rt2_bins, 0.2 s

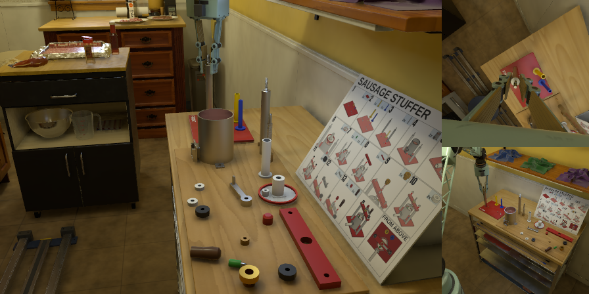R 834 417 1066, 0 0 -100, 79 -62 0, 24. Base. Camera 656 -946 1378, 14 90 -41, 99 -16 -1

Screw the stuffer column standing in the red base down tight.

0 128 128 128 128 128 128 199 128 128 128
